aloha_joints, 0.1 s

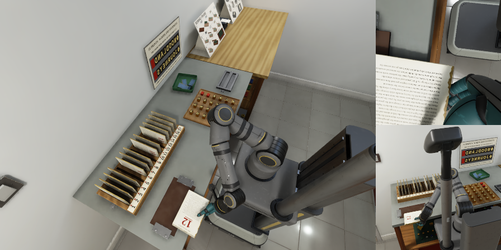R joints 7 62 77 143 68 -63 95, 241 310 8, 61 66 -44, -24 -37 -90, 26, tips 13 20 104, 17 58 105, 4 59 105. Torso joints 576. Base. Camera 204 453 887, 28 -52 -81, -90 -43 -4
[0.124, 1.078, 1.347, 2.502, 1.179, -1.107, 1.666, 0.32, 0.013, 0.020, 0.104, 0.017, 0.058, 0.105, 0.004, 0.059, 0.105, 0.576, 0.000, 0.000, 0.000]

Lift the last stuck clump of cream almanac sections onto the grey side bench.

[0.131, 1.074, 1.357, 2.503, 1.188, -1.107, 1.659, 0.26, 0.013, 0.022, 0.104, 0.017, 0.059, 0.105, 0.004, 0.055, 0.105, 0.576, 0.000, 0.000, 0.000]
